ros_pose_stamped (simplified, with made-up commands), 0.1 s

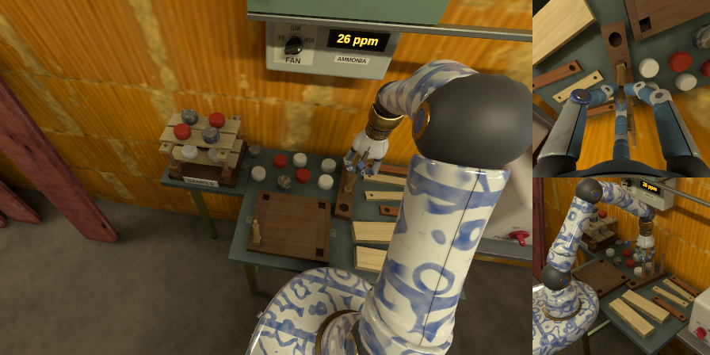R 520 46 960, -1 0 -100, 68 74 0, 9, tips 0 -13 147, 11 6 147, -11 6 147. Base. Head 18 55. Camera 9 173 1556, 55 17 -82, 30 -95 0
pose: {position: {x: 0.5203, y: 0.0464, z: 0.9602}, orientation: {x: -0.364, y: -0.932, z: -0.001, w: 0.004}}
gripper: {position: 0.0092}
thumb: {thumb_x: 0.0000, thumb_y: -0.0126, thumb_z: 0.1468}
index: {index_x: 0.0112, index_y: 0.0065, index_z: 0.1468}
middle: {middle_x: -0.0106, middle_y: 0.0061, middle_z: 0.1468}
base: {forward: 0.0000, left: 0.0000, turn_left: 0.000}
head: {pan: 0.308, tilt: 0.960}

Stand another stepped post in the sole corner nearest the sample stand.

pose: {position: {x: 0.5203, y: 0.0463, z: 0.9604}, orientation: {x: -0.364, y: -0.932, z: -0.001, w: 0.004}}
gripper: {position: 0.0000}
thumb: {thumb_x: 0.0000, thumb_y: -0.0097, thumb_z: 0.1468}
index: {index_x: 0.0076, index_y: 0.0050, index_z: 0.1467}
middle: {middle_x: -0.0070, middle_y: 0.0046, middle_z: 0.1467}
